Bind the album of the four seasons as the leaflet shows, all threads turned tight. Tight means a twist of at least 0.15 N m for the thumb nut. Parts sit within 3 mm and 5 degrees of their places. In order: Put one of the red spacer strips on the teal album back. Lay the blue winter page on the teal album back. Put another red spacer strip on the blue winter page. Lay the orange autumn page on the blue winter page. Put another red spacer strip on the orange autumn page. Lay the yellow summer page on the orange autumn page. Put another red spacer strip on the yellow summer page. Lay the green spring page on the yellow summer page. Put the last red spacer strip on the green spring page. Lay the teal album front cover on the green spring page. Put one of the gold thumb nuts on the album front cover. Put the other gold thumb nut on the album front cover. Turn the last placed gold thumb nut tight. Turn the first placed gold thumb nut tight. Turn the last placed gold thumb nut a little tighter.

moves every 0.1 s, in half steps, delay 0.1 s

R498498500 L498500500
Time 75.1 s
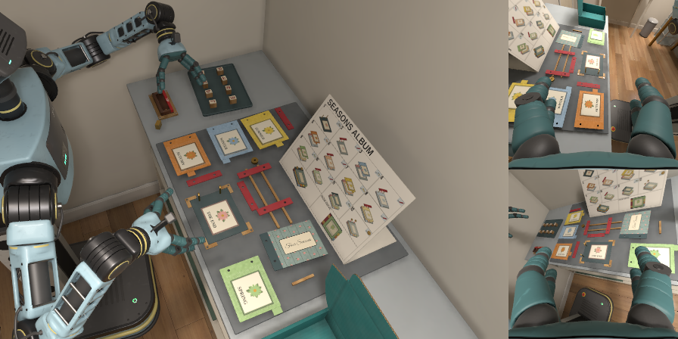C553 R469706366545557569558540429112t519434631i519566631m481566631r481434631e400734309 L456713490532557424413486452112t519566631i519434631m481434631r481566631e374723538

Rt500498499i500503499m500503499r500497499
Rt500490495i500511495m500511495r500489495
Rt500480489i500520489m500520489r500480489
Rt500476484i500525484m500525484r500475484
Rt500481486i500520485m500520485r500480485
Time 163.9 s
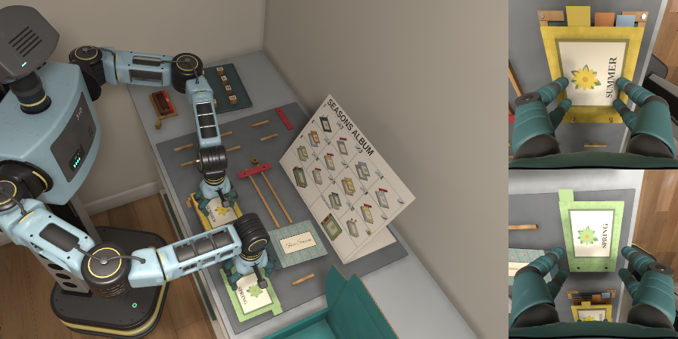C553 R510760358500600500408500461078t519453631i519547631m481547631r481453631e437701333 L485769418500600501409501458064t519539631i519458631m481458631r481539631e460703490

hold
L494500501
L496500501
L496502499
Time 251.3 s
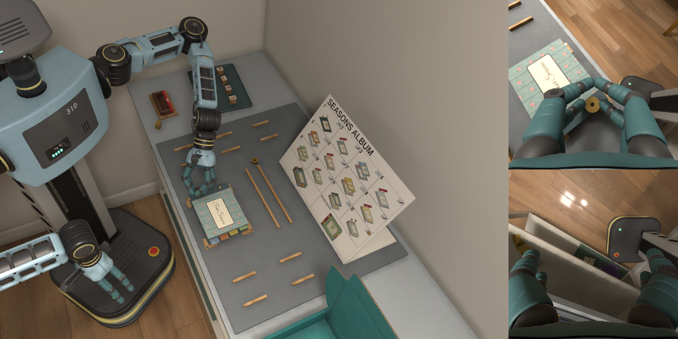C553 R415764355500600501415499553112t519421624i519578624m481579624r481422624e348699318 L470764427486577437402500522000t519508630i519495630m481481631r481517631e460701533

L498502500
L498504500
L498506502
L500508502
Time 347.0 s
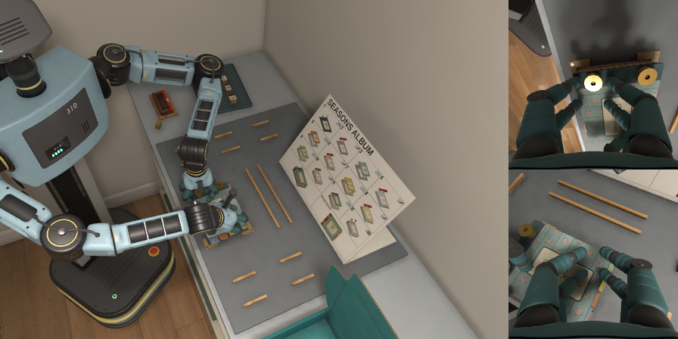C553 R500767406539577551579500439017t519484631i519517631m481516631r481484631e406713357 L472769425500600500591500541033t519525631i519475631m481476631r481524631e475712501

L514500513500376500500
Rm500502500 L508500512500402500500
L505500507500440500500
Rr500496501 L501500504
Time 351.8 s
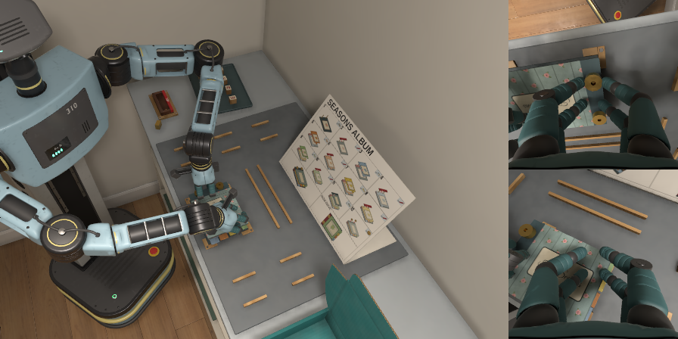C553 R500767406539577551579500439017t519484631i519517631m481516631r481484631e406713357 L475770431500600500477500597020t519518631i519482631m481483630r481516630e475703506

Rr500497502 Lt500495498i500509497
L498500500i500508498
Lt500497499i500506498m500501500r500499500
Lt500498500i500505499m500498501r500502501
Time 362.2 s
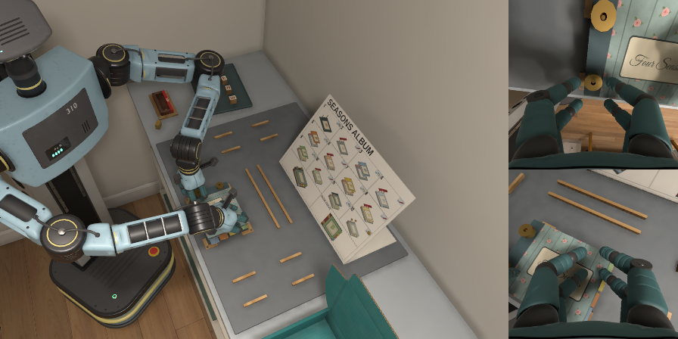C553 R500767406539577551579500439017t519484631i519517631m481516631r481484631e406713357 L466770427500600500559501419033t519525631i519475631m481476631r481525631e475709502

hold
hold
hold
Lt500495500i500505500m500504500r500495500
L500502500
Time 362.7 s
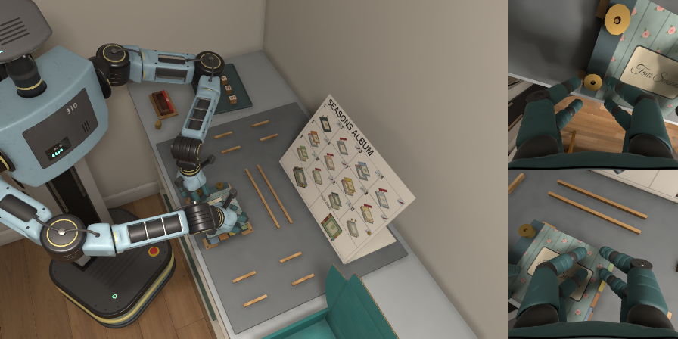C553 R500767406539577551579500439017t519484631i519517631m481516631r481484631e406713357 L467770426499600500570501429033t519525631i519475631m481476631r481525631e475710501

Lt500495500i500505500r500495500
Lt500495500i500505500m500504501r500495500
Lt500495500i500505500m500504501r500495500
L498500500500502500500i500500499m500504500
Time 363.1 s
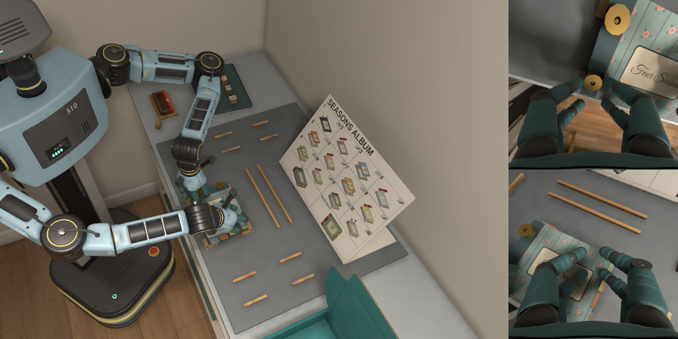C553 R500767406539577551579500439017t519484631i519517631m481516631r481484631e406713357 L467770426499600500570501428023t519519631i519480631m481480631r481519631e475710501

L497500504500520500500t500494498i500510497m500508497r500492497
L495502505500540500500t500483493i500526488m500523489r500477489
L495500507500554500500t500476488i500536480m500532481r500469481
L495500507500556500500t500480490i500531484m500522487r500478487
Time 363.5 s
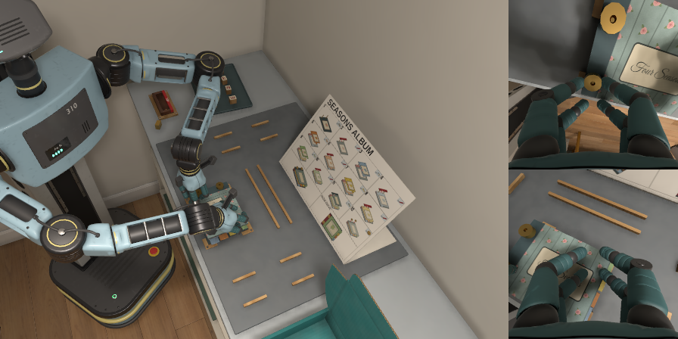C553 R500767406539577551579500439017t519484631i519517631m481516631r481484631e406713357 L467770426500600500562500422019t519517631i519482631m481489629r481510628e475710502

L495500505500540500500t499481492i500528487m500515493r500485493
Lt499483493i500526488m500512494r500488494
Rm500502500 Lt499484494i500524490m500511495r500489495
Lt500486495i500523491m500509496r500491496
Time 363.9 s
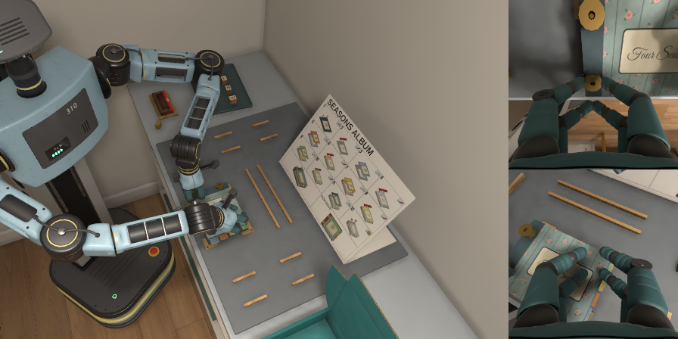C553 R500767406539577551579500439017t519484631i519517631m481516631r481484631e406713357 L466770427500600500540500408017t519516630i519483631m481494627r481505627e475709503

Lt500487495i500521491m500508496r500492496
Lt500488495i500519492m500506497r500494497
Lt500489496i500517494m500505498r500495498
Rm500501501 L498500500500504500500t500490497i500516495m500503499r500497499
Rr500498502 L497500504500520500500i500515495
L496500507500540500500m500503499r500498499
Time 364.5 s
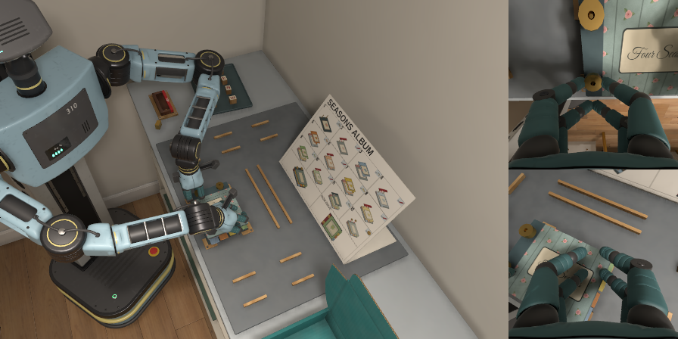C553 R500767406539577551579500439017t519484631i519517631m481516631r481484631e406713357 L466770427500600500539500408018t519516631i519482631m481493628r481506627e475709503

L496500509500554500500t499491497i500514495m500502499r500499499
L498500510500556500500t499492497i500512496m500500499r500500499
L498500508500540500500i500511496m500499500r500501500
Lt499493498i500510497
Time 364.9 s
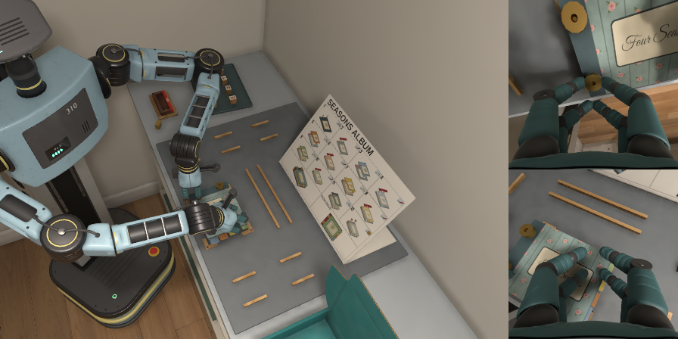C553 R500767406539577551579500439017t519484631i519517631m481516631r481484631e406713357 L466770429500600500513500401018t519517631i519483631m481493628r481507628e475709504

Lt500491497i500512496m500501500r500498500
Rr500497501 Lt500489497i500514495m500504499r500496499
Rm500500501 Lt500489496
hold
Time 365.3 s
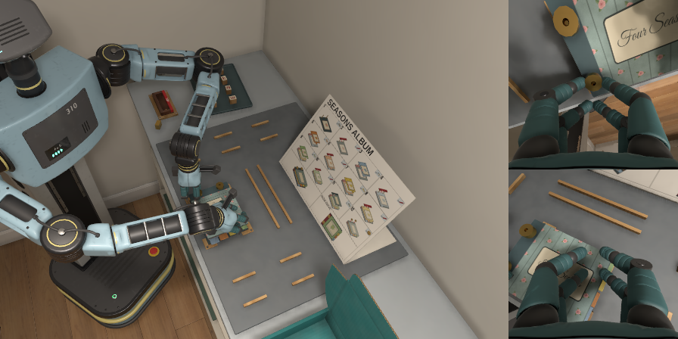C553 R500767406539577551579500439017t519484631i519517631m481516631r481484631e406713357 L466770429500600500504500400018t519517631i519483631m481492628r481506628e475709504

Lt499490497i500513495m500502499r500498499
L500500502500508500500t499492497i500511496m500500499r500501500
Rm500501500 L499500504500526500500i500510496m500499500
L498500508500546500500t500493498i500510497
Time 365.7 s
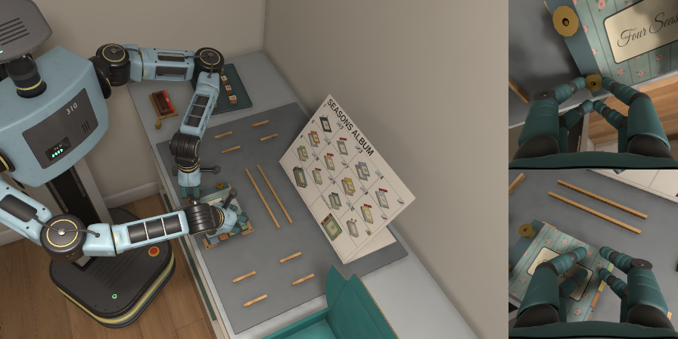C553 R500767406539577551579500439017t519484631i519517631m481516631r481484631e406713357 L466770429500600500502500400018t519517631i519483631m481492628r481507628e475708505

L500500510500556500500t500492497i500511496m500501500r500499500
Rr500498501 L500500508500552500500t500490497i500514495m500503499r500496499
L501500506500534500500
Lr500497499
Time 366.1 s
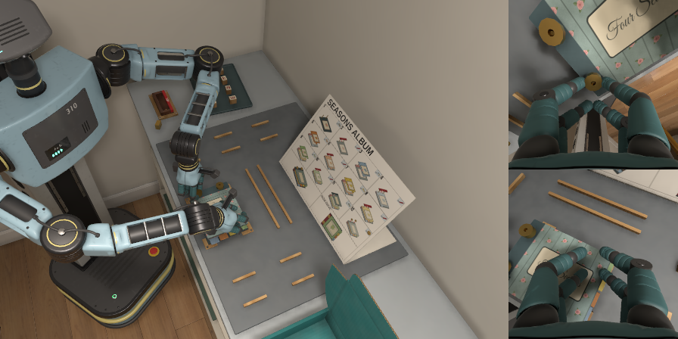C553 R500767406539577551579500439017t519484631i519517631m481516631r481484631e406713357 L466770431500600500475500403018t519517631i519483631m481492628r481507628e474708506

Rm500501501 Lt499491497i500512496m500502499r500499499
Lt499492498i500511497m500501500r500501500
Li501510497m500499500
L500500502500508500500t500493498
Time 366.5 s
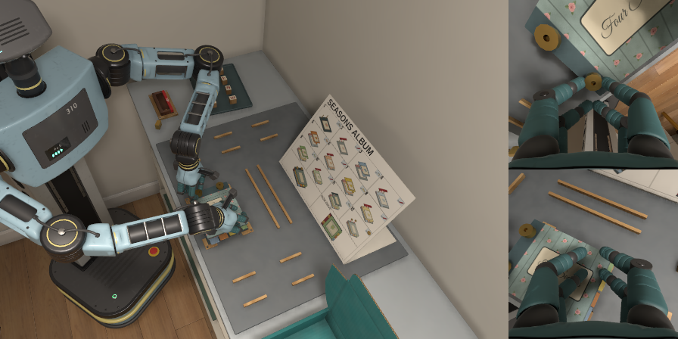C553 R500767406539577551579500439017t519484631i519517631m481516631r481484631e406713357 L466770431500600500468500405018t519517631i519483631m481492628r481507628e474708506

L501500504500526500500i501509497m500498501r500502501e502488502
Rm500502501 L503500507500546500500t500494498i501508497m500498501
Rr500499501 L504500509500556500500m500498501r500503501
L505500507500552500500t499495498i501507498m500498501
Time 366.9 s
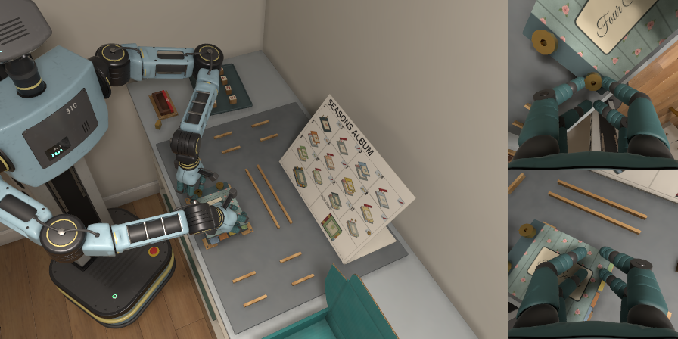C553 R500767406539577551579500439017t519484631i519517631m481516631r481483631e406713357 L466770432500600500456500410018t519517631i519482631m481491628r481508628e474706507

L503500505500534500500
Lt499494498i501509497m500500499r500499500
Lt499492498i501511497m500503499r500497499
Lt499491497i501513495m500505498r500495498
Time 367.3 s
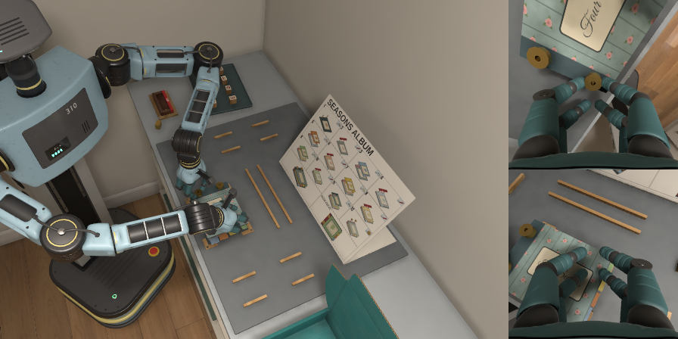C553 R500767406539577551579500439017t519484631i519517631m481516631r481484631e406713357 L467770433500600500437500423019t519517631i519482631m481489629r481510629e474706508

Lt499490497i501514495
Rm500503501 Lt499491497i501512496m500502499r500498499
Lt500492497i501511496
L500500502500508498500t500493498i501509497m500498501r500502501
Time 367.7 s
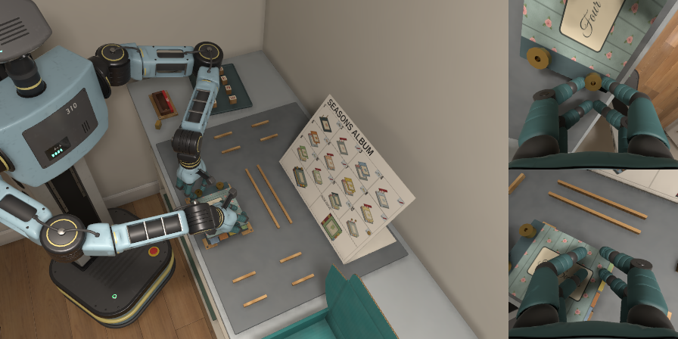C553 R500767406539577551579500439017t519484631i519517631m481516631r481484631e406713357 L467770432500600500437500423018t519517631i519482631m481493628r481507628e474706508

L502500502500526498500t500494498i501509497
L505500505500546500500i501509497m500498501
L507500505500558500500i501508497
L507500505500552500500i501508497r500501500
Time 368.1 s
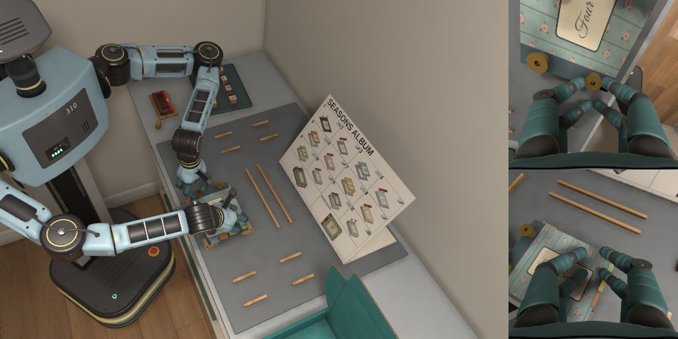C553 R500767406539577551579500439017t519484631i519517631m481516631r481484631e406713357 L467770433501600500427501431019t519517631i519482631m481491629r481508629e474706508

L504500503500534500500i501509497m500499500
Li501509497
Lt499493498i501510497m500501500r500499500
Rr500499501 L500500500i501512496m500502499r500498499
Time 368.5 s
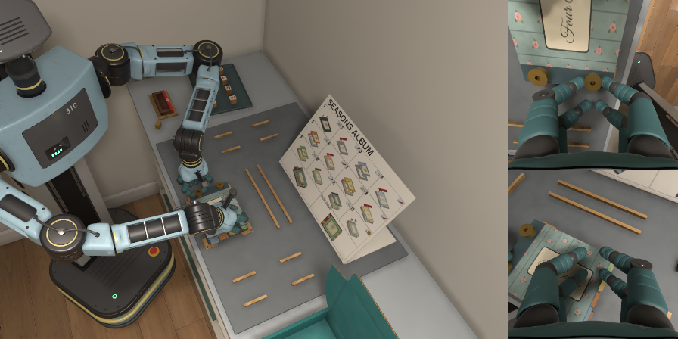C553 R500767406539577551579500439017t519484631i519517631m481516631r481484631e406713357 L468770434500600500413500450019t519517631i519482631m481490629r481509629e474705509

Rr500499500 Lt499492497i501512496m500503499r500497499
L500500500500502500500i501511496m500501499r500498499
L502500500500518500500t499493498i501511497r500499500
L505500503500536500500i501511497
